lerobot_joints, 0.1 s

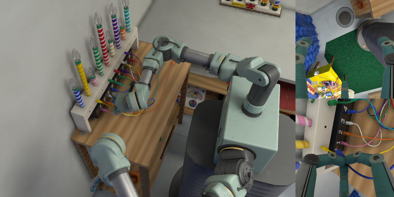R joints 89 16 -97 105 95 -127 -21, 577 -87 156, 58 -31 -75, -67 35 -66, 2, tips 0 -7 130, 9 3 133, -9 3 132. L joints 137 58 -111 107 -107 127 -88, 401 333 362, 0 0 -100, 0 -100 0, 142, tips 0 82 147, 71 -41 147, -71 -41 147. Torso joints 330. Base. Camera 192 618 1303, 18 -55 -82, -96 -27 -3
{"right_j1.pos": 89.4, "right_j2.pos": 16.3, "right_j3.pos": -97.0, "right_j4.pos": 104.6, "right_j5.pos": 95.2, "right_j6.pos": -126.7, "right_j7.pos": -20.8, "right_grip.pos": 1, "right_thumb_x.pos": 0.0, "right_thumb_y.pos": -7.4, "right_thumb_z.pos": 129.9, "right_index_x.pos": 8.5, "right_index_y.pos": 2.9, "right_index_z.pos": 132.7, "right_middle_x.pos": -9.4, "right_middle_y.pos": 3.3, "right_middle_z.pos": 132.4, "left_j1.pos": 137.3, "left_j2.pos": 58.0, "left_j3.pos": -111.4, "left_j4.pos": 107.1, "left_j5.pos": -106.7, "left_j6.pos": 127.4, "left_j7.pos": -87.9, "left_grip.pos": 100, "left_thumb_x.pos": 0.0, "left_thumb_y.pos": 82.0, "left_thumb_z.pos": 146.6, "left_index_x.pos": 71.1, "left_index_y.pos": -41.0, "left_index_z.pos": 146.5, "left_middle_x.pos": -71.1, "left_middle_y.pos": -41.0, "left_middle_z.pos": 146.5, "t1.pos": 329.7, "forward.pos": 0.0, "left.pos": 0.0, "turn_left.pos": 0.0}

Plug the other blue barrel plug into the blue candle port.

{"right_j1.pos": 81.5, "right_j2.pos": 12.9, "right_j3.pos": -88.9, "right_j4.pos": 97.0, "right_j5.pos": 76.7, "right_j6.pos": -114.7, "right_j7.pos": -48.1, "right_grip.pos": 0, "right_thumb_x.pos": 0.0, "right_thumb_y.pos": -4.0, "right_thumb_z.pos": 127.6, "right_index_x.pos": -2.7, "right_index_y.pos": -1.5, "right_index_z.pos": 124.4, "right_middle_x.pos": 1.6, "right_middle_y.pos": -1.4, "right_middle_z.pos": 124.0, "left_j1.pos": 137.6, "left_j2.pos": 57.8, "left_j3.pos": -111.4, "left_j4.pos": 106.8, "left_j5.pos": -106.7, "left_j6.pos": 127.7, "left_j7.pos": -88.2, "left_grip.pos": 100, "left_thumb_x.pos": 0.0, "left_thumb_y.pos": 82.0, "left_thumb_z.pos": 146.6, "left_index_x.pos": 71.1, "left_index_y.pos": -41.0, "left_index_z.pos": 146.5, "left_middle_x.pos": -71.1, "left_middle_y.pos": -41.0, "left_middle_z.pos": 146.5, "t1.pos": 327.3, "forward.pos": 0.1, "left.pos": 0.0, "turn_left.pos": 0.0}
